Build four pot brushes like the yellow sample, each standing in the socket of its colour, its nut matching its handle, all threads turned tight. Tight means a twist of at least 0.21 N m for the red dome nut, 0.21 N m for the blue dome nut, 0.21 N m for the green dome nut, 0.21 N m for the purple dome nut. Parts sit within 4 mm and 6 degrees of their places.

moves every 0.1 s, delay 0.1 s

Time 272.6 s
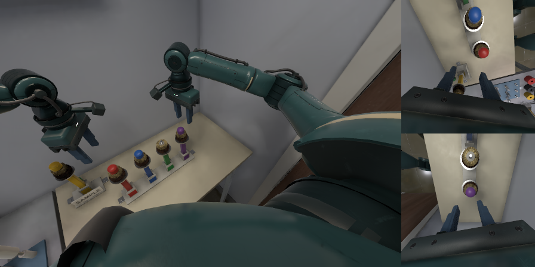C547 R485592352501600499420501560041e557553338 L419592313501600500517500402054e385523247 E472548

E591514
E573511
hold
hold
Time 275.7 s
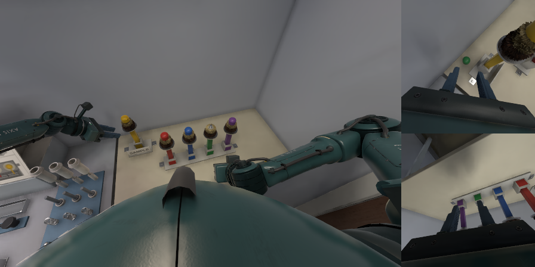C552 R523625309496583556400501491041e597569299 L407634353545577545572498431041e374552263 E494551

L509514509
L505507504
L502502502
hold
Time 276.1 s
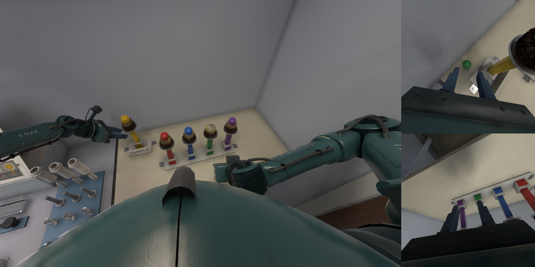C552 R523625309496583556400501491041e597569299 L410639356545576546573498431041e378557267 E494551

L501500500
hold
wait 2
L503505503
L505510507
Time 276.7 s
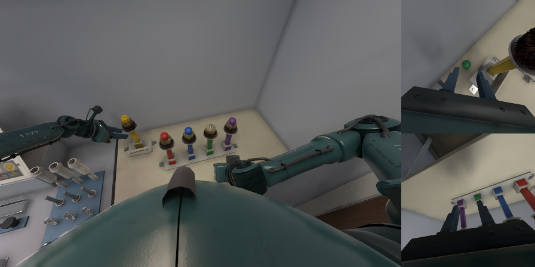C552 R523625309496583556400501491041e597569299 L411639356545576546573498431041e378557267 E494551

L509517511
L511521514
L512524514
L511522513
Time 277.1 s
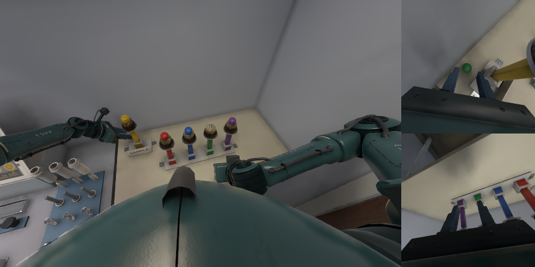C552 R523625309496583556400501491041e597569299 L414646360546576546572498431041e384563272 E494551

L508516509
L506510506
L502505502
hold
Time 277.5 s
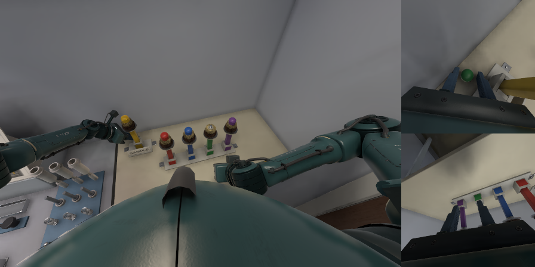C552 R523625309496583556400501491041e597569299 L418653364546576546573498431041e390569277 E494551

L499500500
L500499500500500500473
hold
L500500500
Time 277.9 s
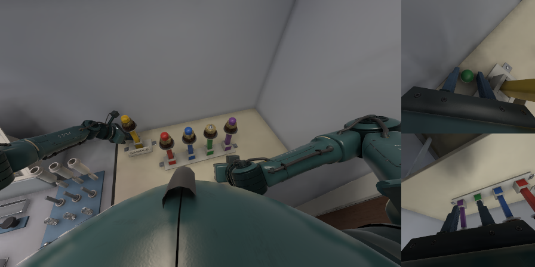C552 R523625309496583556400501491041e597569299 L418654365545576546573498431037e391569277 E494551

hold
hold
hold
L498497498
L495491495
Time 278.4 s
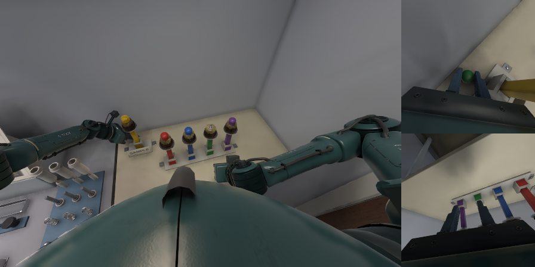C552 R523625309496583556400501491041e597569299 L418653365546576546573498431027e391569277 E494551

L489479489
L485468483
L482459479
L482455476e471464471
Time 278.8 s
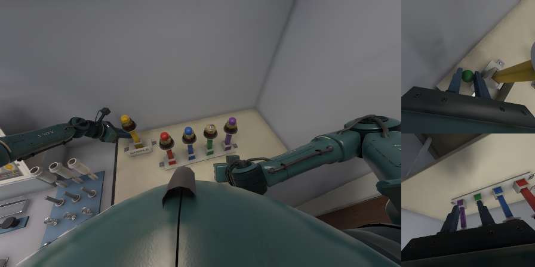C552 R523625309496583556400501491041e597569299 L413643359545576546573499431027e383563272 E494551

L482454475e475466470
L484453476
L487451476
L490451476
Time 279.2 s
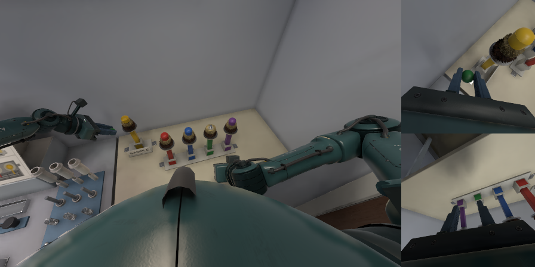C552 R523625309496583556400501491041e597569299 L405623349545576546573499431027e372549259 E494551

L496450478
L505450480
L519456487
L533464493499500499500
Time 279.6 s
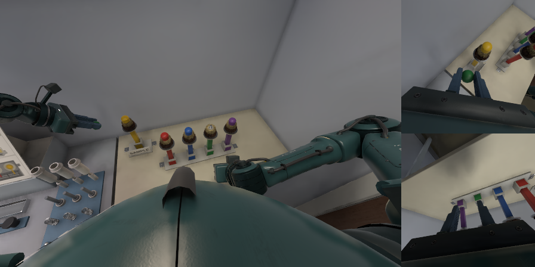C552 R523625309496583556400501491041e597569299 L405602340545576546573499431027e367541244 E494551

L544471498
L549475501
L551479502e506490521
L553482502e508487526
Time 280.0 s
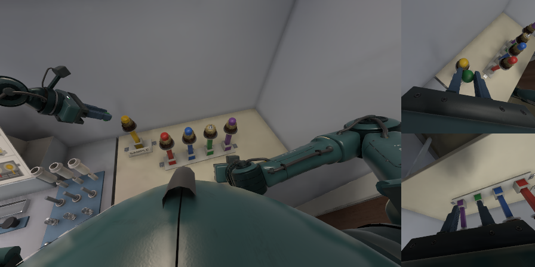C552 R523625309496583556400501491041e597569299 L424590339545577546573498431027e367538245 E494551

L554486502
L554489501
L555493501
L556497501
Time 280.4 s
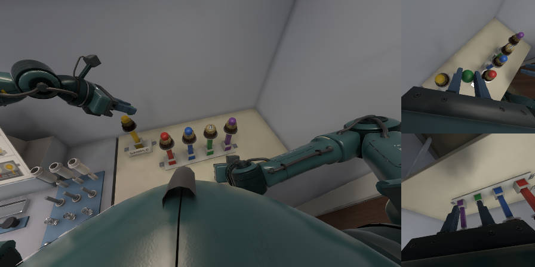C552 R523625309496583556400501491041e597569299 L447585340545577546573498431027e371533257 E494551

L556499502e523491539
L555499502e528490540
L554499501
L555499501
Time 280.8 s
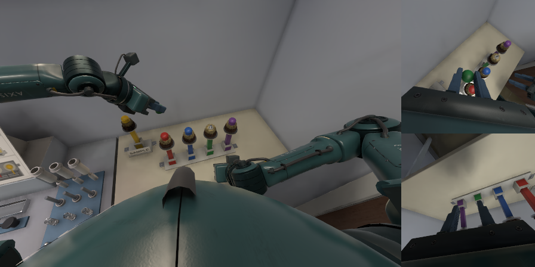C552 R523625309496583556400501491041e597569299 L471584340545577546573498431027e381529274 E494551

L556499501500500500500
L555499502e542496534
L555503502e544496531
L552509502501500500500
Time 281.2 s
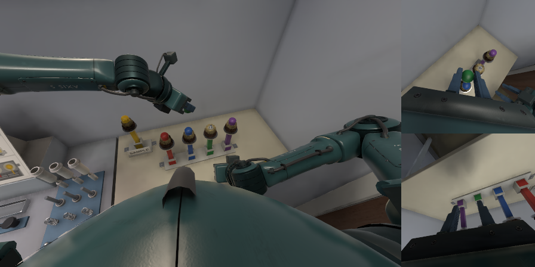C552 R523625309496583556400501491041e597569299 L494584341545577545573498431027e397528290 E494551

L542521501
L530532501
L516533500
L507529500
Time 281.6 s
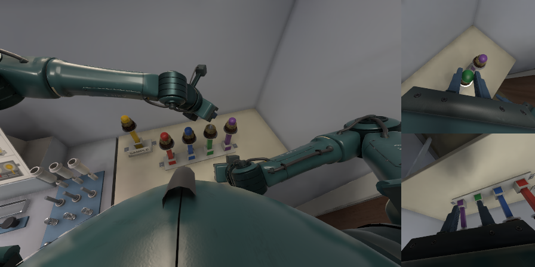C552 R523625309496583556400501491041e597569299 L511594341545577546573498431027e413533300 E494551

L502519500
L500509500
L500503500
hold
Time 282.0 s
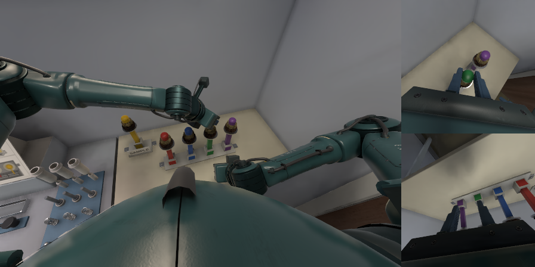C552 R523625309496583556400501491041e597569299 L512601341545576546573498431027e416539301 E494551

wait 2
L499501500
L499503500
L499506499
L500507500e503500501
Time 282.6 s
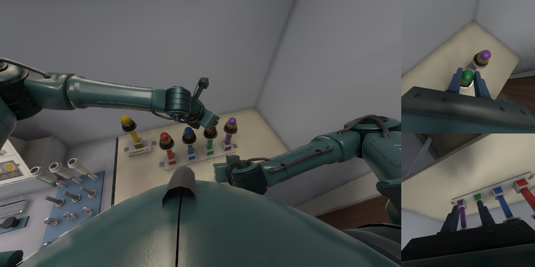C552 R523625309496583556400501491041e597569299 L512601341545576546573498431027e416539301 E494551

L500507500e503500501
L500507500e501504500
hold
hold
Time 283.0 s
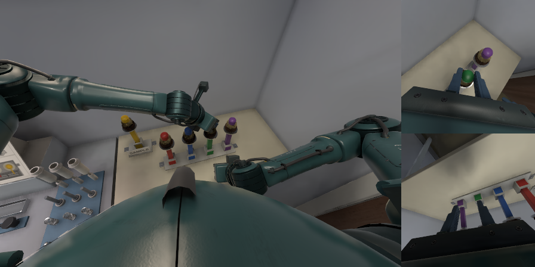C552 R523625309496583556400501491041e597568299 L512604341545577546573498431027e416540301 E494551

L500501500
hold
hold
L500501500
L500502500500500500510
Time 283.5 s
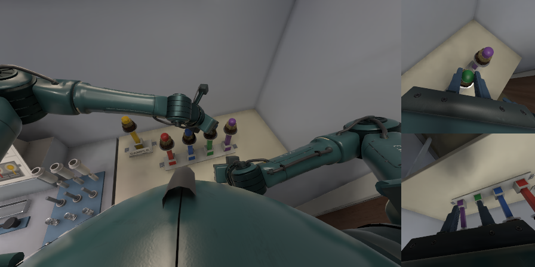C551 R523624313495583556400501490041e597567304 L511604346545576546573498432027e416540305 E494551

L500502500
L500501500
hold
hold
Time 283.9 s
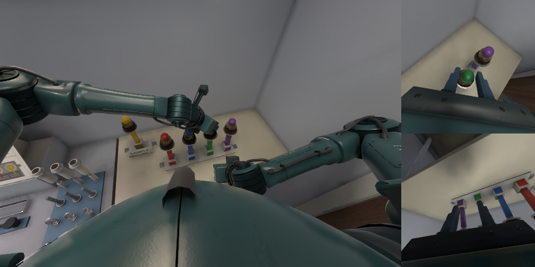C551 R523624313495583556400501490041e597567304 L512605346545576546573498432037e416540305 E494551

L500501500497500504500
L499501500492500508500
L500501499489500510500
L499501499489500511500
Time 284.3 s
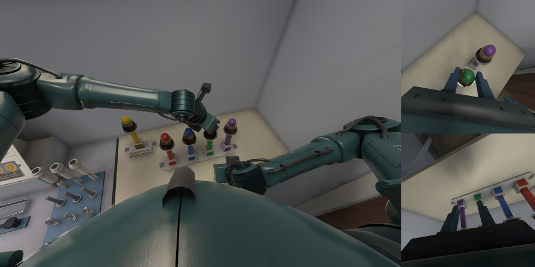C551 R523624313495583556400501490041e597567304 L511605346539583540573498432037e419538306 E494551

L499501499488500511500
L499500499488500511500
L500500499489500511500
L500501499489500511500
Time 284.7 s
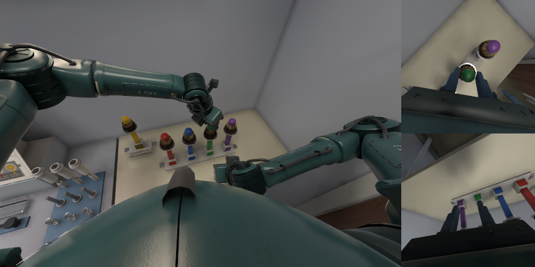C551 R523624313495583556400501490041e597567304 L511606345525594525573499432037e427533308 E494551

L499501499488500511500
L499501499488500511500
L499501499489500511500
L499501498489500510500
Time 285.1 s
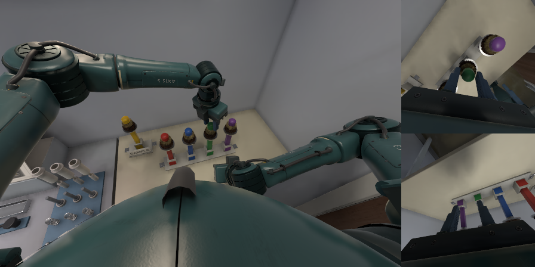C551 R523624313495583556400501490041e597567304 L511606345509599508573498432037e437533310 E494551

L499500499492500507500
hold
L500500500500500501500
hold
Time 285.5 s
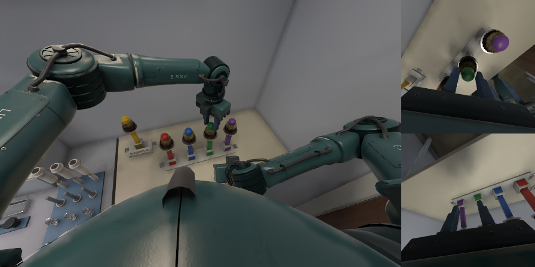C551 R523624313495583556400501490041e597567304 L510606344501600498573498432037e445534310 E494551

hold
L500500500500491500500
L499500500500478500500
L500501500500463500500
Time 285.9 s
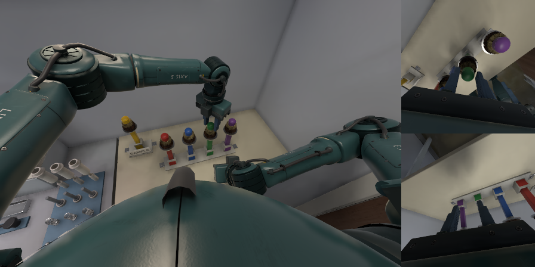C551 R523624313495583556400501490041e597567304 L510606344501600499579499439037e445534310 E494551

L500501501500452500500
L500500501500445500500e503494500
L500500500500443500500
L500500500500443500500
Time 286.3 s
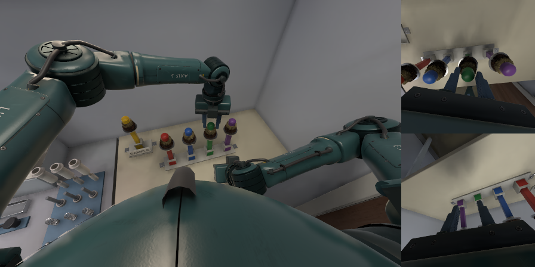C551 R523624313495583556400501490041e597567304 L510606345501600499600499505037e446533310 E494551

L500501499500443500500
L500500500500443500500
L500500500500444500500
L500500500499443500500
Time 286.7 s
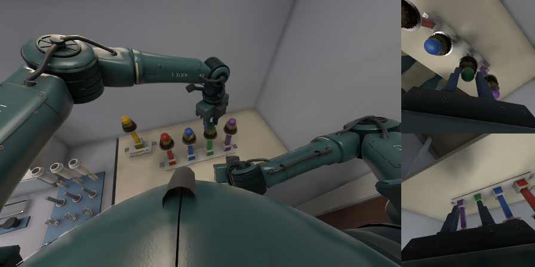C551 R523624313495583556400501490041e597567304 L510606344501600499563500578037e446531310 E494551

L500500500499444500500
L500499500500451500500
L500499500500462500481
L500500500500486500500
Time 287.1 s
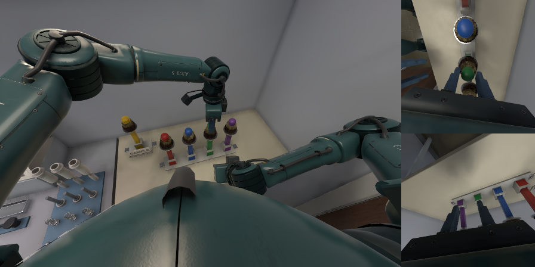C551 R523624313495583556400501490041e597567304 L510606344501600499493501600037e447529310 E494551

L500501500500513500500
L500501500500537500500
L500501500500552500500
L500501500500559500500
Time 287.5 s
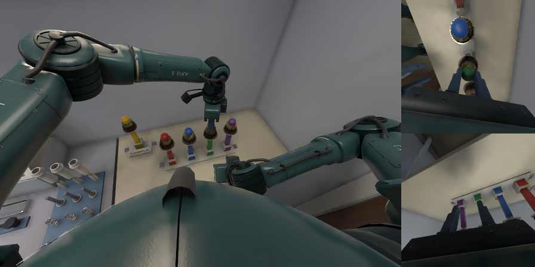C551 R523624313495583556400501490041e597567304 L510606344501600499520501598028e447529310 E494551

L500501500500560500500
L500501500500562500500
L500501500500561500500
L500501500500561500500
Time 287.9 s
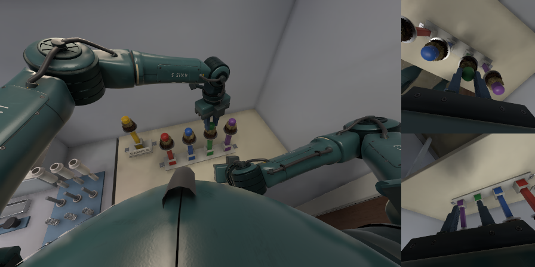C551 R523624313495583556400501490041e597567304 L510606344501600498589500546028e446532310 E494551

L500501500500561500500e500502500
L500501500501560500500
L500501500501561500500
L500501500500561500500
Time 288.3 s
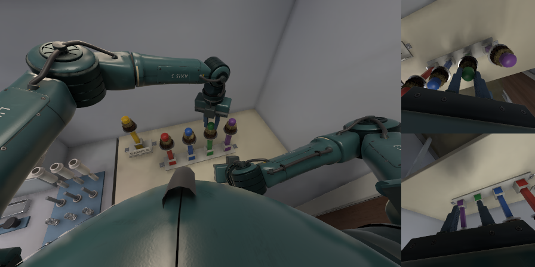C551 R523624313495583556400501490041e597567304 L510606344501600499592499461028e446533310 E494551

L500501500500561500500
L500501500500560500500
L500501500500561500500
L500501500500560499500
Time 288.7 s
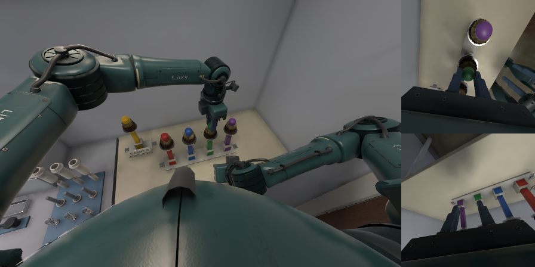C551 R523624313495583556400501490041e597567304 L510606344500600499527499404028e445535310 E494551

L500501500500562499500
L500501500500562500500
L500501500500562500500
L500501500500561500500
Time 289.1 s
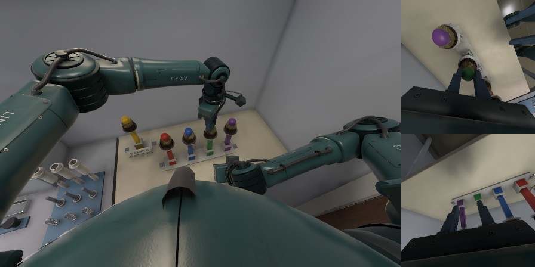C551 R523624313495583556400501490041e597567304 L510606344501600499441499419028e445536310 E494551

L500501500500560500500
L500501500500560500500
L500501500500561500500
L500501500500561500500
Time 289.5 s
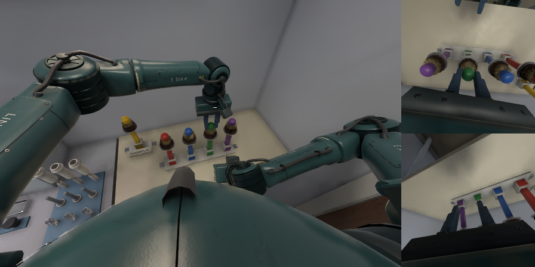C551 R523624313495583556400501490041e597567304 L510606344501600499400501495028e445538310 E494551

L500501500500561500500
L500501500500553500500
L500501500500542500500
L500501500500525500500
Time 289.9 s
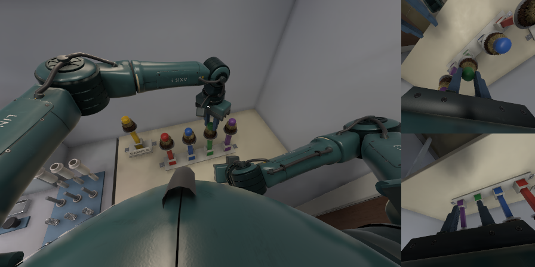C551 R523624313495583556400501490041e597567304 L510606344501600499428501569028e444538310 E494551

L500501500500511500500
hold
hold
L500501500499486500510
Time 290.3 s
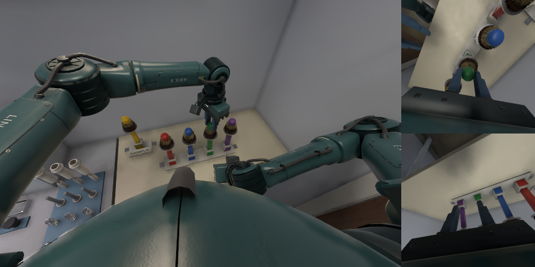C551 R523624313495583556400501490041e597567304 L510606344501600499440501580028e444539310 E494551

L500501500499470500500
L501501500500456500500e501497500
L500500500500445500500
L500499500500441500500
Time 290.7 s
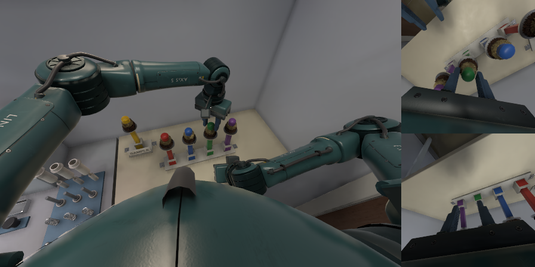C551 R523624313495583556400501490041e597567304 L510607344501600499409501543038e445538310 E494551

L500500500500439500500
L500500500500439500500
L500500500500440500500
L500500500500440500500
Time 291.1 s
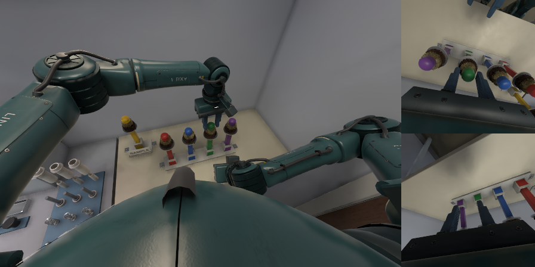C551 R523623313495583556400501490041e597567304 L510607344501600499410500456038e445537310 E494551

L500500500500440500500
L500500500500439500500e503493500
L500500500500440500500
L500499500500440500500
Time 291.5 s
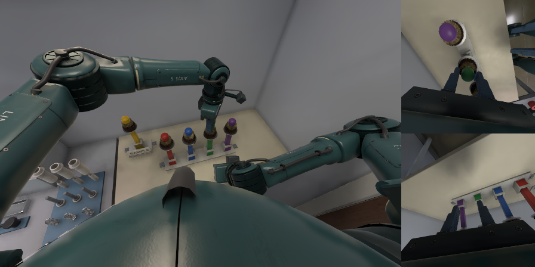C551 R523623313495583556400501490041e597567304 L510607344501600499478499402038e445536310 E494551

L500500500500440500500
L500500500500439500500
L500500500500439500500
L500500500500439500500
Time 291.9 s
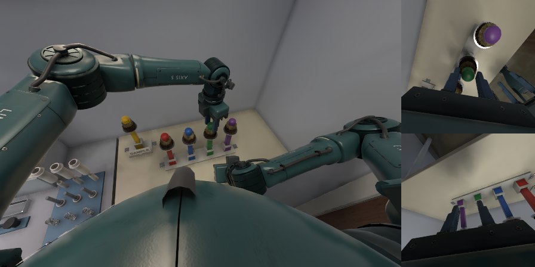C551 R523624313495583556400501490041e597567304 L510607344501600499562499422038e445534310 E494551

L500500500500439500500
L500500500500439500500
L500500500500439500500
L500500500500439500500
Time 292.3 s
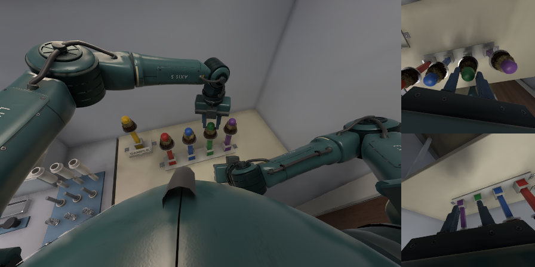C551 R523624313495583556400501490041e597567304 L510607344501600499600499499038e446533310 E494551

L500500500499439500500
L500500500499440500500
L500500501500440500500
L500499500500440500500
